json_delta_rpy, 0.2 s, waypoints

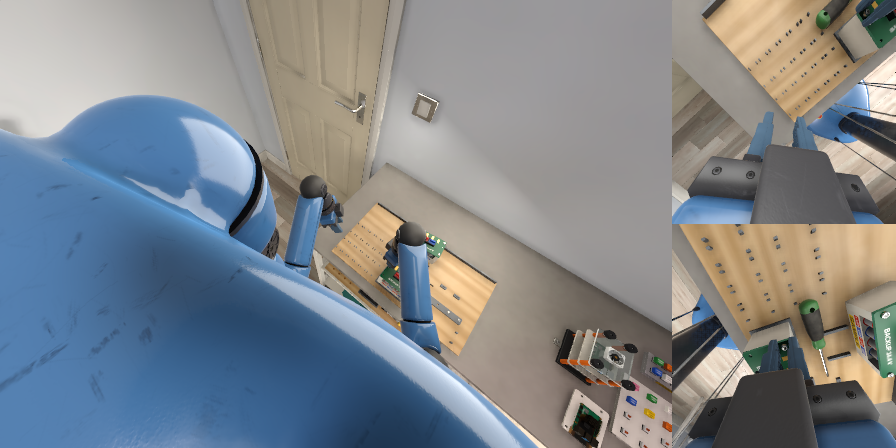R 415 65 98, 0 0 -100, 99 -16 0, 15. L 377 293 155, 20 -26 -95, -78 -62 0, 30. Base. Camera 79 43 874, 36 32 -88, 66 -75 0

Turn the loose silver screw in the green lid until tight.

{"right": {"position": {"x": -0.7, "y": -0.6, "z": -0.4}, "rotation": {"roll": 0.0, "pitch": 0.0, "yaw": 29.3}}, "left": {"position": {"x": -0.1, "y": 0.0, "z": 0.0}}, "base": {"forward": 0.0, "left": -0.1, "turn_left": 0.0}}
